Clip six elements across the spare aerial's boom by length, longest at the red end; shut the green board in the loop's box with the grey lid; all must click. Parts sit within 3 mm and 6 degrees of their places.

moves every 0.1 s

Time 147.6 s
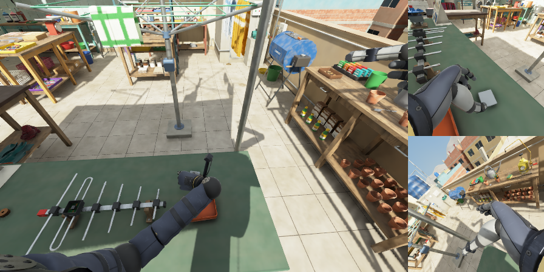C543 R572521321469532589595511529096t515488623i521606624m504606625r487607622l472604602e632527243 L485663356508578562599500487044t515494625i515413625m507456574r490460566l479461560e447632270

L507524497
L503515498
L500507499
hold
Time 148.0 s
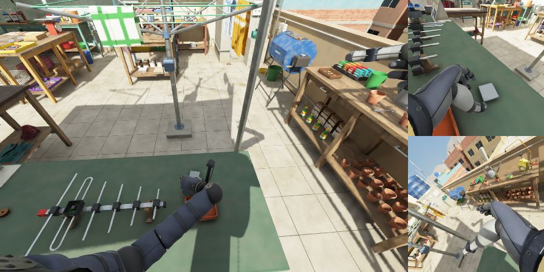C543 R572521321469532589595511530096t515488623i521606624m504606625r487607622l472604602e632527243 L486668356508578562599500487044t515494625i515413625m507456574r490460566l479461560e449633268

L499500500
hold
hold
L502509513
L503518524t500497500i500504500
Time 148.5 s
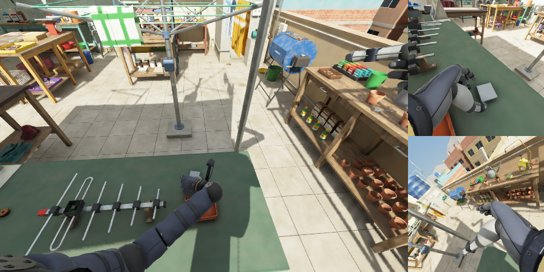C543 R572521321469532589595511530096t515488623i521606624m504606625r487607622l472604602e632527243 L487671359508578562599500487044t515494625i515413625m507456574r490460566l479461560e450632270

L503518523t500489500i500512500
L503513515e505495513
L501507507501500500500t500491500i500505500
Lt500503500
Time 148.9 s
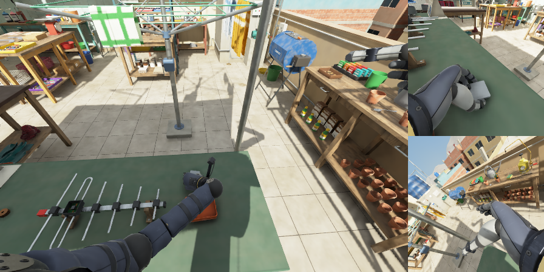C543 R572521321469532589595511529096t515488623i521606624m504606625r487607622l472604602e632527243 L487676365508578562599500487031t516485625i515422625m507456574r490460566l479461560e453630275

Lt500498499i501506499m500500499r500500499l500500499
Lt500493499i501512499m500500497r500500497l500500498
L500500501t500487498i501515498l501500497
L500499501t500486498i501512498m500500497r500500497
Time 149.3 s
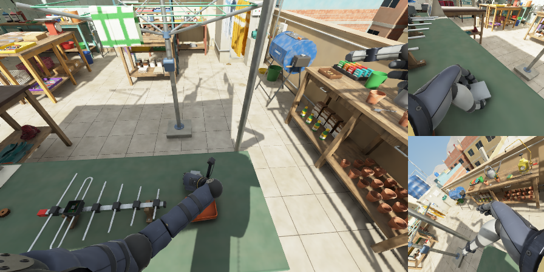C543 R572521321469532589595511530096t515488623i521606624m504606625r487607622l472604602e632527243 L487676365508578562599500486030t516486624i515426625m507456572r490460564l479461557e453630275

L500496500t500483498i501514497m500500497r500500497l501499497
L499490500t501484498m500500497r500500497
L496480499i501515497m500500497r500500497l500500498
L492470498m500500497r500500497l500500498
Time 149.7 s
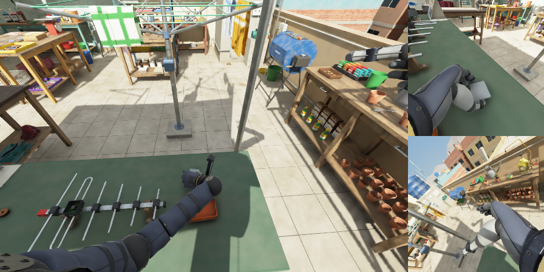C543 R572521321469532589595511530096t515488623i521606624m504606625r487607622l472604602e632527243 L486670364508578562599500486029t515485624i515426625m507456568r490460560l479461555e452630275

L483463496500499500500
L474460495m500500497r500499497l500499498e477501498
L465462493500498500500e471501497
L460466491
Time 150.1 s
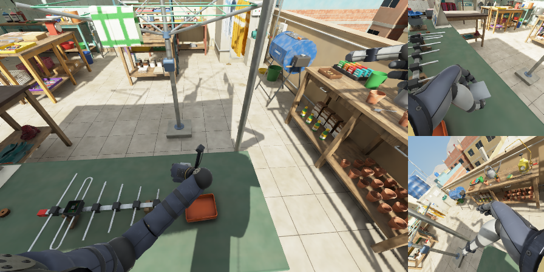C543 R572521321469532589595511530096t515488623i521606624m504606625r487607622l472604602e632527243 L474653362507578562599500488029t515485624i514426625m507456565r491459557l479460552e442631273

L456472489500498501500t501485498m500499498r499499499l500499499
L455477487500497501500
L454480486500497500500e465497487
L452482485500498500500r500499499l500499499e462495485
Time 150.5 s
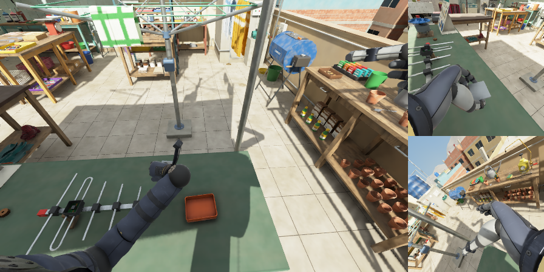C543 R572521321469532589595511530096t515488623i521606624m504606625r487607622l472604602e632527243 L455643356505578562600500491030t515485624i514426625m507455563r490458557l478459551e428631268

L451485484500498500500e463494482
L452488482500497500500e464493479
L452490481500497501500e464490476
L452491480500497501500e465488473
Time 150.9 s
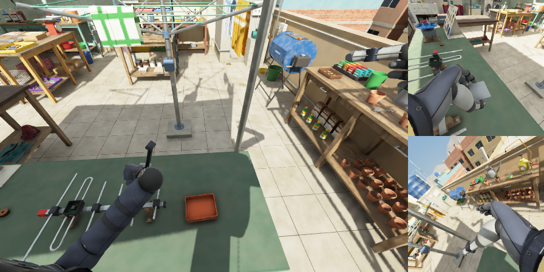C543 R572521321469532589595511530096t515488623i521606624m504606625r487607622l472604602e632527243 L434639348503578562600500495030t515485624i514426625m507455563r490458556l478458551e412628259

L452493479500497500500e465486470
L452494478500497500500e466483468
L453496477500497500500e468481465
L453498476500497500500e471478462
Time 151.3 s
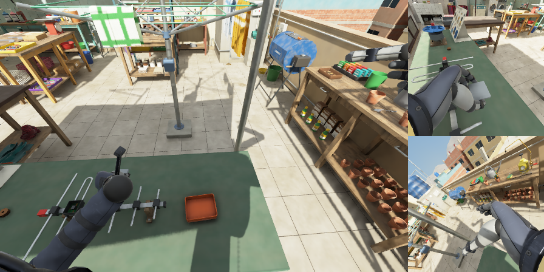C543 R572521321469532589595511530096t515488623i521606624m504606625r487607622l472604602e632527243 L413636339501578562600500499030t515485624i514426625m507455563r490458556l478458551e398620245

L453499475500497500500e474476460
L454500474500497501500e479475458
L455503473500497501500e485475457
L455506473500497500500e490475457
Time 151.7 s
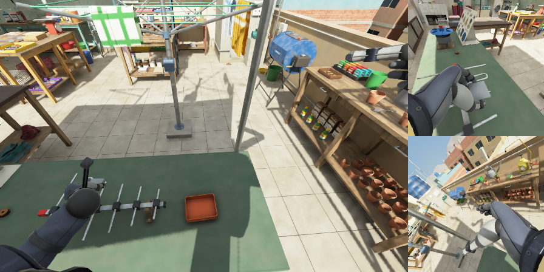C543 R572521321469532589595511530096t515488623i521606624m504606625r487607622l472604602e632527243 L394637328498578562600500503030t515485624i514426625m507455563r490458556l478458551e389610227

L456510473500497500500e496477458
L458513473500497501500e500479462
L465517477500497501500
L475519483
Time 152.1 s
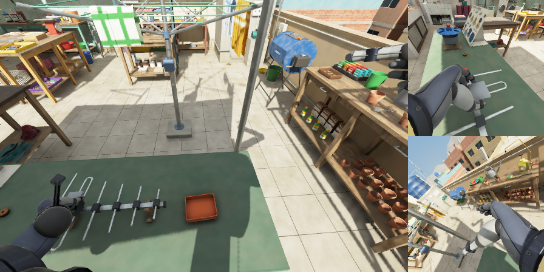C543 R572521321469532589595511530096t515488623i521606624m504606625r487607622l472604602e632527243 L377643318496578562600500506030t515485624i514426625m507455563r490458556l478458551e388601212

L486516491
L494512496
L498507499
hold
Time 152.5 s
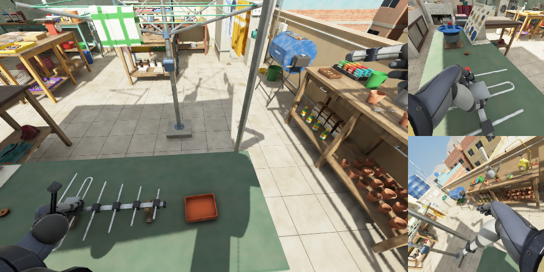C543 R572521321469532589595511530096t515488623i521606624m504606625r487607622l472604602e632527243 L374647316495578562600501507030t515485624i514426625m507455563r490458556l478458551e390601208

hold
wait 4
L499502498500500499500t500485498r500499500
L498504497499501499500
L498505497
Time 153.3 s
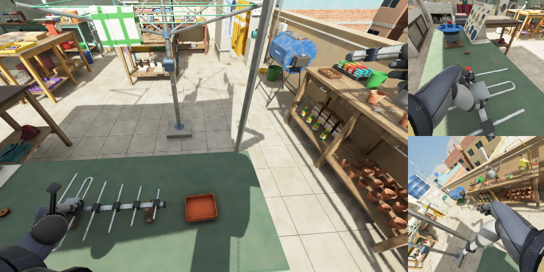C543 R572521321469532589595511530096t515488623i521606624m504606625r487607622l472604602e632527243 L374648315496578562600500506030t515485624i514426625m507455563r490457556l478458551e390600208

L499505499e498498500
L500505500
L500505500
L500503500
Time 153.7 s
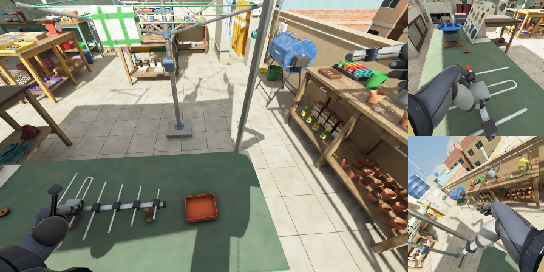C543 R572521321469532589595511530096t515488623i521606624m504606625r487607622l472604602e632527243 L374650315497579562600500506030t515485624i514426625m507455563r490457556l478458551e390600208

hold
hold
hold
L500504500t501481497i503518496
L500507500t501470493i504528492m500500501r500500501l500501501
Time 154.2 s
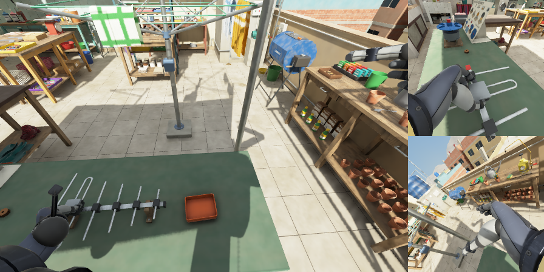C543 R572521321469532589595511530096t515488623i521606624m504606625r487607622l472604602e632527243 L374651315496579562600500506030t515485624i515426625m507455563r490457556l478458551e390601208

L500510500t502464490i505533489
L500512500m499500500r499500500
Lm500500499l500499500
L500510501i502534488r500500499
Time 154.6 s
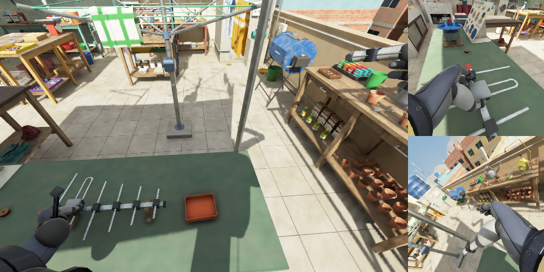C543 R572521321469532589595511530096t515488623i521606624m504606625r487607622l472604602e631527244 L373652315496578562600500506028t518484624i518426625m506455563r490457557l478459551e390602209

hold
hold
L499505501t500474494i501526493
L499501501499500499500t500491499i500509499e496497501
L499500502t500501500i500499500
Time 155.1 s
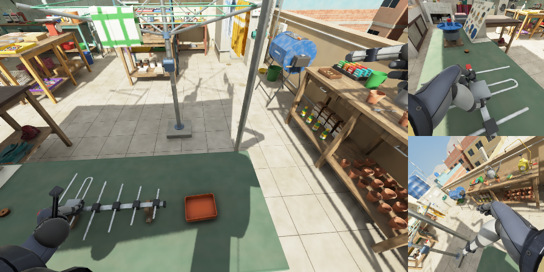C543 R572521321469532589595511530096t515488623i521606624m504606625r487607622l472604602e632527243 L374651315496578562600500506029t518484624i518425625m507455563r490457556l478458551e390601208

L500499502t500502500i500498500
L500499501t501502500i501497500
L500497501t501503500i501496500
L500494501t499509500i499489500m500501505r500500503l501502503
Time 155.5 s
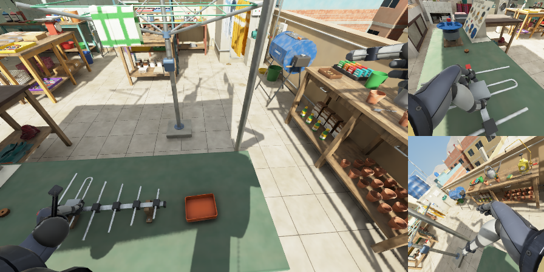C543 R572520321469532589595511529096t515488623i521606624m504606625r487607622l472604602e632527243 L374651315497578562600500506034t518488624i518422626m507455563r490457556l478458551e390601208

L500489500t498507500i498491500m500501506r500501504l500501503
L502482502500501500500t497504500i497494500m500500506r500502507l500501504
L506476505m500500506e492492504
L514471511500503500500m500500505r500500503l501502504e489494511
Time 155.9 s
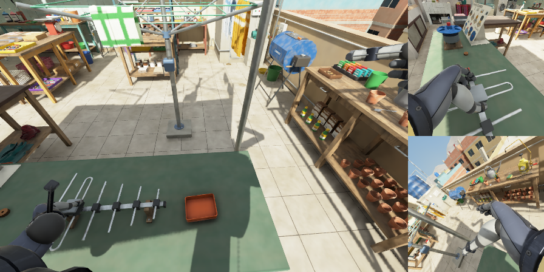C543 R572521321469532589595511530096t515488623i521606624m504606625r487607622l472604602e632527243 L375644316497578562600500505045t516494624i516413626m507456570r490459563l478459555e388599209

L522469517500504500500t500504500i500496500m500501504r500500502e487497518
L527470522500506500500t500512500i500488500r500500502l501501503e487501526
L529473525500507500500e487503531
L531477525500507500500r500501501e488505535
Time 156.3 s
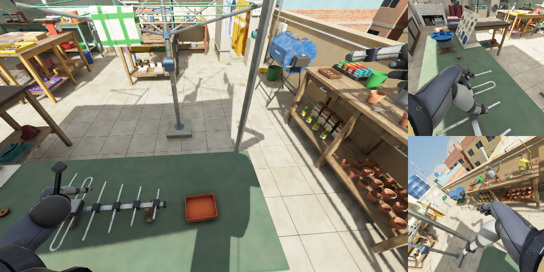C543 R572521321469532589595511529096t515488623i521606624m504606625r487607622l472604602e632527243 L386631324502578562600500497059t515504625i515402626m507457574r490459565l479461559e383599218

L533480525500507500500r500501501e490505539
L534482525500507500500e491504542
L534483525500507500500e493503544
L531485522500506500500e496503540
